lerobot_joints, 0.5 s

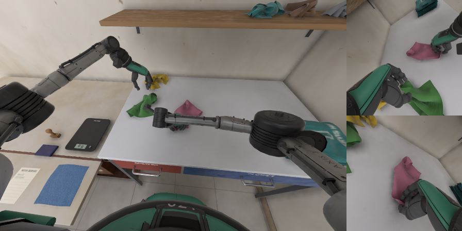R joints 69 8 -95 86 33 -97 117, 461 38 836, 0 0 -100, 82 -57 0, 13, tips 15 34 124, 21 60 125, 4 64 125, -13 60 121, -27 62 109. L joints 76 41 -63 66 94 -75 -46, 598 221 985, -5 9 -100, -43 90 10, 32, tips 15 -23 124, 21 -70 125, 4 -70 125, -12 -71 122, -28 -73 110. Torso joints 302. Base. Head 6 46. Camera 110 8 1353, 64 7 -76, 10 -99 -1
{"right_j1.pos": 69.1, "right_j2.pos": 7.7, "right_j3.pos": -95.4, "right_j4.pos": 86.4, "right_j5.pos": 32.6, "right_j6.pos": -97.4, "right_j7.pos": 117.2, "right_grip.pos": 14, "right_thumb_x.pos": 15.1, "right_thumb_y.pos": 33.5, "right_thumb_z.pos": 123.7, "right_index_x.pos": 21.0, "right_index_y.pos": 60.2, "right_index_z.pos": 124.9, "right_middle_x.pos": 3.9, "right_middle_y.pos": 63.6, "right_middle_z.pos": 125.0, "right_ring_x.pos": -12.7, "right_ring_y.pos": 59.9, "right_ring_z.pos": 121.5, "right_little_x.pos": -27.4, "right_little_y.pos": 62.3, "right_little_z.pos": 109.4, "left_j1.pos": 75.5, "left_j2.pos": 40.8, "left_j3.pos": -63.5, "left_j4.pos": 65.6, "left_j5.pos": 93.7, "left_j6.pos": -74.5, "left_j7.pos": -45.6, "left_grip.pos": 33, "left_thumb_x.pos": 15.3, "left_thumb_y.pos": -23.3, "left_thumb_z.pos": 124.1, "left_index_x.pos": 21.0, "left_index_y.pos": -70.1, "left_index_z.pos": 125.3, "left_middle_x.pos": 4.2, "left_middle_y.pos": -70.0, "left_middle_z.pos": 125.0, "left_ring_x.pos": -12.2, "left_ring_y.pos": -71.1, "left_ring_z.pos": 121.5, "left_little_x.pos": -27.6, "left_little_y.pos": -72.8, "left_little_z.pos": 109.6, "t1.pos": 301.7, "forward.pos": 0.0, "left.pos": 0.0, "turn_left.pos": 0.0, "pan.pos": 5.8, "tilt.pos": 45.8}

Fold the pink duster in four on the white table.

{"right_j1.pos": 69.1, "right_j2.pos": 7.7, "right_j3.pos": -95.4, "right_j4.pos": 86.4, "right_j5.pos": 32.6, "right_j6.pos": -97.4, "right_j7.pos": 117.2, "right_grip.pos": 9, "right_thumb_x.pos": 15.6, "right_thumb_y.pos": 38.2, "right_thumb_z.pos": 123.4, "right_index_x.pos": 21.1, "right_index_y.pos": 58.5, "right_index_z.pos": 125.2, "right_middle_x.pos": 3.9, "right_middle_y.pos": 60.6, "right_middle_z.pos": 125.2, "right_ring_x.pos": -12.6, "right_ring_y.pos": 56.8, "right_ring_z.pos": 121.5, "right_little_x.pos": -27.4, "right_little_y.pos": 59.2, "right_little_z.pos": 109.0, "left_j1.pos": 75.5, "left_j2.pos": 40.8, "left_j3.pos": -63.5, "left_j4.pos": 65.6, "left_j5.pos": 93.7, "left_j6.pos": -74.5, "left_j7.pos": -45.5, "left_grip.pos": 33, "left_thumb_x.pos": 15.4, "left_thumb_y.pos": -23.2, "left_thumb_z.pos": 124.2, "left_index_x.pos": 21.0, "left_index_y.pos": -69.8, "left_index_z.pos": 125.2, "left_middle_x.pos": 4.3, "left_middle_y.pos": -69.6, "left_middle_z.pos": 125.2, "left_ring_x.pos": -12.2, "left_ring_y.pos": -71.2, "left_ring_z.pos": 121.5, "left_little_x.pos": -27.6, "left_little_y.pos": -72.9, "left_little_z.pos": 109.6, "t1.pos": 301.7, "forward.pos": -0.1, "left.pos": 0.0, "turn_left.pos": 0.0, "pan.pos": 5.8, "tilt.pos": 45.8}
